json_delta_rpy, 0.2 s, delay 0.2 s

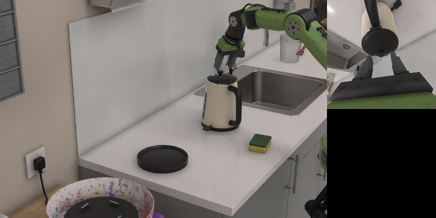R 326 -519 257, 12 -42 -90, 96 27 0, 50. Camera 966 1428 900, -19 -91 -38, -98 20 -1

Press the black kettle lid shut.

{"arm": {"position": {"x": 0.6, "y": -4.6, "z": -11.5}}}
